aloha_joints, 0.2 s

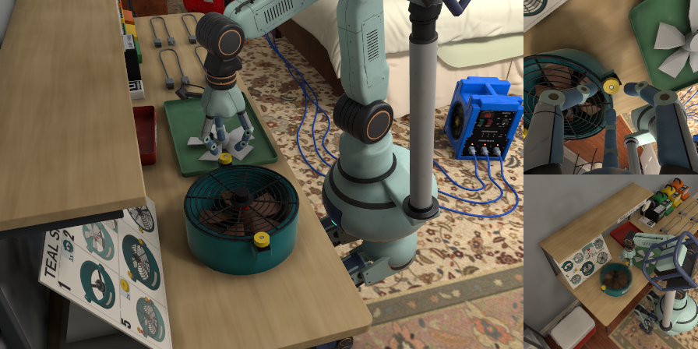R joints -18 -8 104 -5 73 167, 364 99 157, 0 -1 -100, -85 -53 1, 45, tips 0 -31 146, 26 15 146, -26 15 146. Torso joints 86. Base. Camera 529 974 772, -22 -75 -62, -96 27 1
[-0.311, -0.145, 1.812, -0.081, 1.265, 2.908, 0.32, 0.000, -0.031, 0.146, 0.026, 0.015, 0.146, -0.026, 0.015, 0.146, 0.086, 0.000, 0.000, 0.000]

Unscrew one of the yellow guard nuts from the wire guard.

[-0.303, -0.135, 1.856, -0.081, 1.210, 2.903, 0.25, 0.000, -0.026, 0.146, 0.022, 0.013, 0.146, -0.022, 0.013, 0.146, 0.086, 0.000, 0.000, 0.000]
